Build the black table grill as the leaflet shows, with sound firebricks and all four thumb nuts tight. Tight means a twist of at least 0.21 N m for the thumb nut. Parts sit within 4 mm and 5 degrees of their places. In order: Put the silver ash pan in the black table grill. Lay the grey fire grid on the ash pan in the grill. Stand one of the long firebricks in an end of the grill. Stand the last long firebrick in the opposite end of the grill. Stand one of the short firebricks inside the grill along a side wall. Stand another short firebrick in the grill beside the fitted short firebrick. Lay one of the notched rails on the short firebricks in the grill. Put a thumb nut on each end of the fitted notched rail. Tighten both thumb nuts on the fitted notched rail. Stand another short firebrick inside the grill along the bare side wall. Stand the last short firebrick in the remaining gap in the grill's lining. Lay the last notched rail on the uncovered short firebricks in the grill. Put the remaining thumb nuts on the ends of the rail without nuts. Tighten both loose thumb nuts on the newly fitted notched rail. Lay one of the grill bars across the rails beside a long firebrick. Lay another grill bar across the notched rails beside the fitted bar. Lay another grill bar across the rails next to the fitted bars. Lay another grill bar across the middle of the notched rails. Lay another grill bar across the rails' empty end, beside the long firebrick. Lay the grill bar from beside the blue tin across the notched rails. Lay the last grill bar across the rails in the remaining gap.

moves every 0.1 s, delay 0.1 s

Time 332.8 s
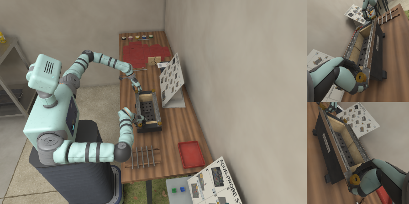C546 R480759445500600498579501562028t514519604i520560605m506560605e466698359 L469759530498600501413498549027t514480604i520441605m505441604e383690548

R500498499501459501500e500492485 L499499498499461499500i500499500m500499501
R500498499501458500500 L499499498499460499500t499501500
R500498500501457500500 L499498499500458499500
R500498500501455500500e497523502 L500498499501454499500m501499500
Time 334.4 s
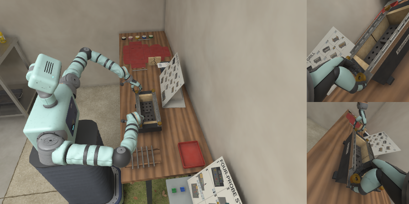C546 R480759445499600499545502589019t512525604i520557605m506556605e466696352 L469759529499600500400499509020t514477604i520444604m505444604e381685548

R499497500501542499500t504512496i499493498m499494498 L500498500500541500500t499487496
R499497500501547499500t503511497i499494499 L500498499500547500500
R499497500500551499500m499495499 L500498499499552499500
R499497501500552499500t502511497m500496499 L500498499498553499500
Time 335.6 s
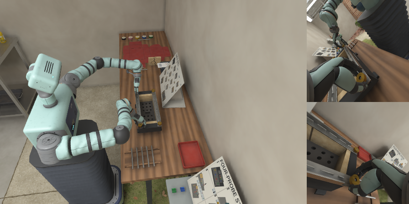C546 R480759445500600500595500470027t513520604i520560605m505558605e463694380 L469759529500600500492500600026t514480604i520441605m505442605e400701543

R500498499500496500500t501500500 L500498499500497500500t499501500
R499498499500486500500 L499498499500487500500t499501500i500499500m500499500
R499499499500474500500 L498498499500473500500
R499499498500460500500 L498498499501459500500t499501500m500499500
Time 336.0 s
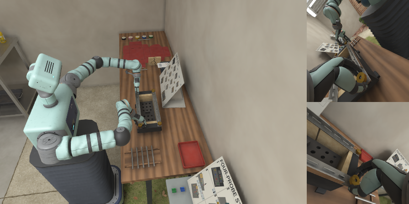C546 R480759445500600500599500484028t513519604i520560605m505559605e463694378 L470759529500600500478500598028t514481604i520440605m505440605e398701544

R498499498500450501500 L498498498501449500500
R498498498501446501500 L499498498500446499500
R499498498501447500500t499499500m500501500 L499498499500448499500
R500499498501453500500e501497473 L499498499500454499500
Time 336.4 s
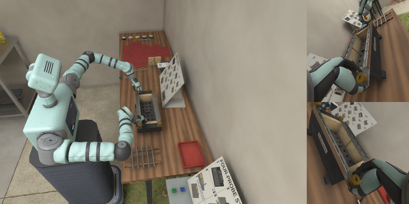C546 R480759445500600499583501555027t514520604i520560605m505559605e466699361 L469759529498600501417498556029t513481604i520440605m505440605e384692548

R500499499501459501500 L499498498500459499500
R500499500501460501500 L499499498500461499500
R499499499501458501500 L499498499500459499500
R500498499500456500500m500501500e498514500 L499497499500456499500
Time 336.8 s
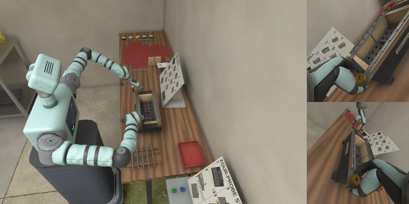C546 R480759445500600499532501595029t513519604i520560605m505560605e466697352 L469759529498600500400498495029t513482604i520440605m505440605e381686548

R501497499500452500500 L500497499501451499500
R499498499501450502500t500501501i500498501m501498501 L500498499501449499500t500498500i500503500m500502500e528519495
R499498500502461502500t500503500i500496500m501496500 L500498499501461500500t500496500i500505500m500505500
R499499500501477501500t500504500i500496500m500496500 L500498499502477500500
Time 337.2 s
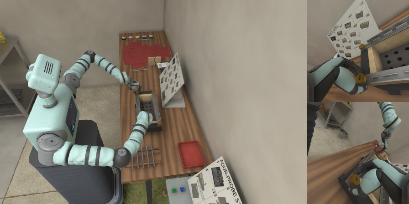C546 R481759445500600500463500593028t513519604i520559606m505560605e465704356 L469758529501600499428500431028t513481604i520441605m505440605e387691547

R498499500500498500500t500502500m500499500 L498499499502499501500t500498500i500501500m500501500
R497498499500518499500t500506499i499496499m500498499 L498498499501518501500t501493499i499502499m500501499
R498498498499536499500t501512497i499494498m500495498 L498498499500535500500t501487497i499505498m500503498
R499499498499547499500t502514496i499493498m500494498e504478482 L498499499500547500500t501484496i499506498m500505498
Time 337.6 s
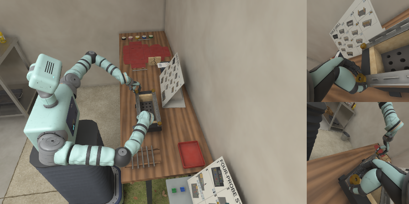C546 R481759445500600499471501596023t512521604i520556605m506557605e465705357 L470759529500600500422500437022t514479604i520445605m505444605e389692547

R499499498501548500500t503514496i499492498 L498498500500548500500
R499498499501545500500m499494498 L499498500499546500500t499486496i499507498m500507498
R499498499501542500500m499493498 L499499501500543500500
R500498499501540499500 L500498501500541499500
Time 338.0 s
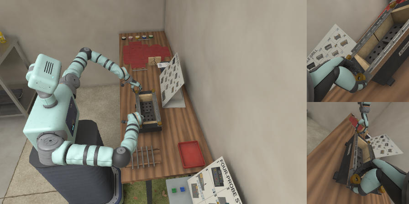C546 R480759445499600499540501592020t512523604i520556605m505557605e466696352 L469759529499600500400499503019t515476604i520445605m505444604e381686548

R500498499500540499500 L501498501500540500500
R500498500500545499500 L501498501500544500500e508526500
R500498500500550499500 L501498500499550499500
R500498499500552499500 L501498500498552499500t496487496
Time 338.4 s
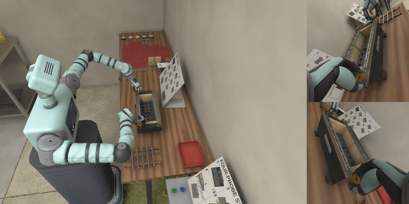C546 R480759445499600500588501548020t513523604i520556605m505556605e466698359 L469759529499600501422498562019t516476604i520445605m505444604e383690548

R500498499499551499500t500510497i499494498m500495498 L501497500499552499500t497490497i500506499m500505499
R500497499499543499500t500504499i500498499m500498499 L501497499500545499500t499496499i500502499m500502499e536516488
R500497499499532499500t501500500i500501500m500501500 L501498498500533500500t500501500i499500500m500500499
R500497498499510500500t501500500i500502500m500502500 L501498498500510500500t500502500i499499500m500499500
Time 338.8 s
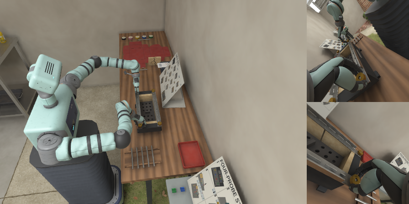C546 R480759445500600501598500481021t513522604i520555605m505556605e464696376 L469759529500600500481500598020t517476604i520444605m506443605e395701545

R499499498500486500500t501499500i500503501m500502500 L500498498500487500500t499502500i499499500m500498500
R499499498500466500500t500499500i500503500m500503500 L499497498501466500500t499502500i500498500
R499499498500452500500t500499500 L499497498500452500500t499502500m500498500
R499499498500446500500e505507456 L499498499500447500500m500499500
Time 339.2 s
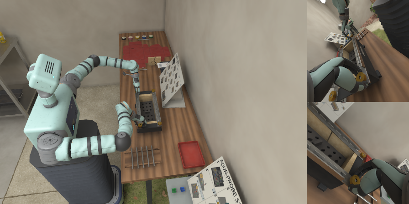C546 R480759446499600500600501510027t514519604i520558605m505559605e465697372 L469759529499600501453499588025t516479604i520442605m506442605e392699546

R499498498500446500500i500501500 L499499499501446500500
R499498498501451500500i500502500 L499498499500451499500i500501500
R499499499501456501500t499499500m500501500 L499498498499458498500t499501500i500499500
R500499499501459501500 L499498498500461499500t498501500m500499500
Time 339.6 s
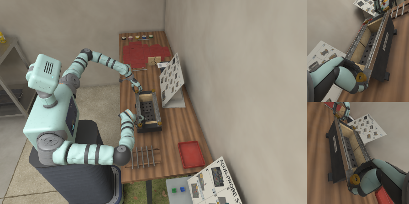C546 R480759445500600499565501576028t514520604i520560605m505560605e466699356 L469759529498600500405498531027t516480604i520442605m506441605e382688548

R500499499501458501500 L499498499500460499500
R500498499501457500500 L499498499500457499500t498501500i500499500
R501497499501454500500t500499500 L500498499501453499500
R500497499501449501500 L500497499501449499500
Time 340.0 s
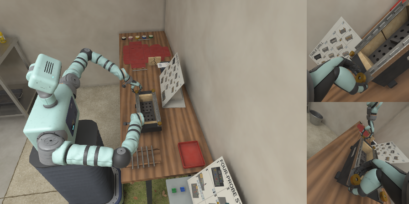C546 R480759445501600498507502600029t513519604i520561605m505561605e466697352 L469759529499600499405499468029t514481604i520440605m506440605e382687548

R499498500502455501500t500504500i500496500m500496500 L500497499501455500500t499496500i500504500m500504500e527516495
R499499500502469501500 L500499499501469500500
R498499500500483500500i500496500m500496500 L499499499501483501500t499498500i500502500m500502500
Rt500501500i499500500m501500500 L498498499501494501500t500496499
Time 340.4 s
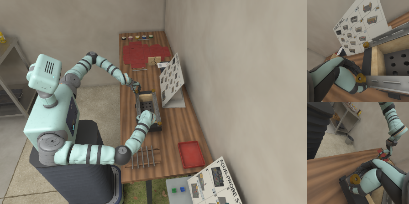C546 R481759445500600500451499587024t513522604i520558605m505558605e465705360 L470759529501600499437500422024t513480604i520443605m506443605e390693547

R498498499500499500500t500505499i499499499m500499499 Lt501491498i500502499m499502499
Rt500507498i499498499m500498499 Lt501488497i500503499m499503499
Rt500505499i500499500m500499500 Lt501491498i500502499m500502499
R499498499500507500500t501506499i500497500m500497499 L500498500500506500500t500491498i500502500m500502499
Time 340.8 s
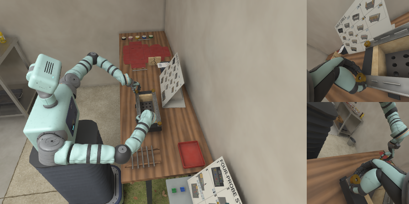C546 R480759445500600500449500586023t513522604i519557604m505557605e465705361 L469759529500600500439500421022t513478604i520444605m505443604e392694546

R499498499500517500500t501507499i500496500m500496499 L500498500500517500500t500490498i499503500m500503499
R499499499500530499500t501509498i500495499m500495498 L499498500500530500500t500488497i499503499m500504499
R500499499499544499500 L499499500500543500500t500486496i499504499
R500499499500548500500t501510497m500495498 L499499500500549500500t500487496
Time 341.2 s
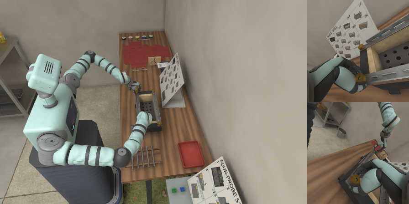C546 R480759445500600499482501598021t513523604i520556605m505557605e465703356 L469759529499600500417499445021t514477604i519444605m505444604e387691547

R499499499501546500500t501512497i499495499m500494499 L499498500500548500500t500485496i500507499m500507498
R499499499501543500500t501513496i499494498m499493498e500499499 L500499500500544500500
R500498499501541500500 L500499501499541499500
R500498499501540499500t502514496i499493498m499491497 L500498501499539499500
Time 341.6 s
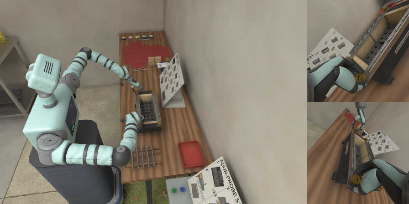C546 R480759445499600499548501588020t512524604i520556605m505557605e466695353 L469759529498600500401498512020t514477604i520445605m505444604e381685548

R500498499500542499500 L501498501500542499500e507520500
R500498499500548500500 L501498500500548499500
R500498499500552500500 L501498500499552499500t498487496i499506498m500505498
R500498499500552499500 L501498499499553500500t497488497m500505499
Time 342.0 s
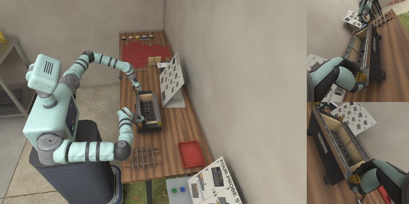C546 R480759445499600500593501538020t514524604i520556605m505556605e466698361 L469759529499600501430499571020t515477604i520445605m505444605e384692548

R500498499499547499500t500508498i499496499m500496499 L501498498500548500500t498494498i499503499m500503499
R500498498499538500500t500501500i500501500m500501500 L501498498500539499500t501500500i500501500m500501500
R500497498500520500500t501500500i500502500 Lt501501500i500499500m500499500
R499498498500496500500t501499500i500503500m500502500 L500498498500495500500t500501500i500499500m500498500
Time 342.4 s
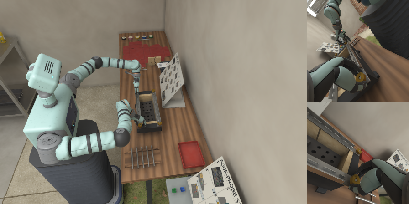C546 R480759445500600500597500476022t513522604i520556605m505557605e463696377 L469759529500600500486501599022t515478604i521444605m505443605e397701544

R498499498500473500500t501500499i500503500m500503500 L499498498501474501500t499502500i500498500m500497500
R498499498500457500500t500500499i500501500e507508464 L499498498500457501500t499502500i500497500
R499499498500448500500 L499498499500448500500i500498500m500499500
R499498498500445501500 L498498499501446499500i500498500e471470507
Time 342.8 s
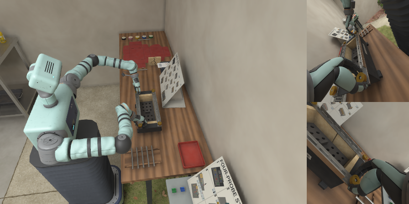C546 R480759445500600500598500521027t514520604i520559605m505559605e465698370 L469759529499600500442499582027t515480604i521441605m505441605e390698546

R499498498501448501500 L498498499501449499500t499501500m500499500
R499499499501454500500t500499500e500497475 L499498499500455499500t498501500
R500499499501458500500i500501500 L499497498499460499500
R499499499501459501500 L499498498500460499500i499500500
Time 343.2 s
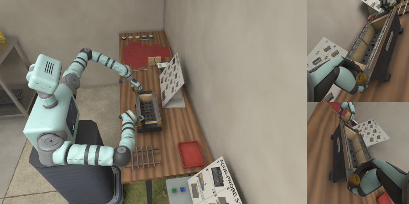C546 R480759445500600499558501582026t514520604i520559605m505560605e466698355 L469759529498600500403498522029t514481604i521440605m506440605e382686548

R499499499501457501500 L499499498500458499500
R501497500501455501500i500499500e498518502 L500497499501455499500
R501497500501451501500 L500497500501450499500
R499498499501452501500t499502501i500498501m500497501 L500498499501452499500t500496500i500504500m500503500
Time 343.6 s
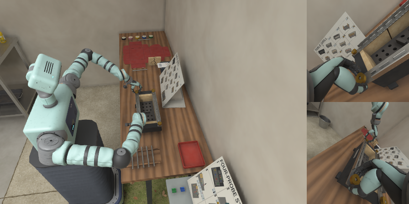C546 R481759445500600498495502600028t514520604i520559605m505560605e466699353 L469759529499600499410499457029t513482604i520440605m506440605e383688548

R498498500502463501500t499503501i500497501m500496501 L501498499502464500500t500495500i500505500m500504500
R498498500501481501500i500501500m500496500 L499498499502481501500t500499500i501500500m500500501
R499498499500503500500i500499499m500499499 L498498499501502500500t500495499i500501500m500501500
R499499499500522499500t500506498i499497499m500498498 L498498499501522500500t501489498i500503499m500503499
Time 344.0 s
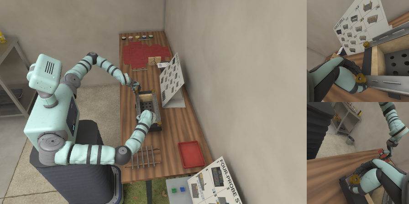C546 R481759445499600500454500589024t513521605i520558605m505557606e465706360 L469759529500600499435500424026t512480605i520442605m506442605e391694547

R499499498499539499500t501513496i499493499m500495498 L498498499501538501500t502483495i499507498m500507497
R499498498500548499500t502514496i499493499m500494498 L499498499500547500500t501485496
R498498499501547500500t503514496i499491498m500492498e503478490 L499498500500548500500t500485496i499507499m499508498
R498498499501544500500 L499498501500546500500t499486496i499506499
